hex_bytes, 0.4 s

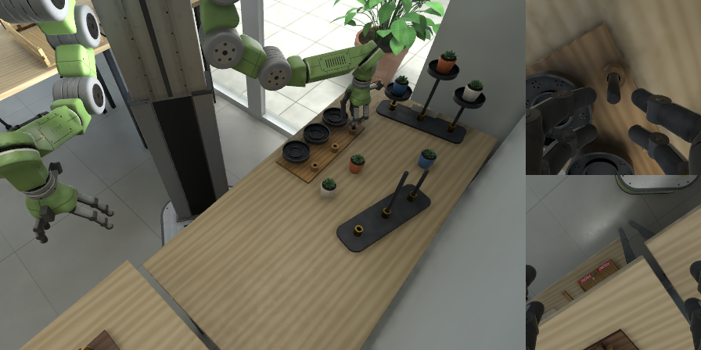R -459 689 397, 0 100 0, 97 0 23, 126, tips 18 -74 147, 18 74 147, -18 74 147, -18 -74 147. L 306 837 914, 0 100 0, 31 0 -95, 29, tips 18 22 146, 18 -22 147, -18 -22 147, -18 22 146. Base. Camera 930, -2 79 62, 100 2 0

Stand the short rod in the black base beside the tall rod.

8008008008008008000008008008008008008008008008008008008007FB7FB86B800800800C4D800800800800800800800800800800800800800800800
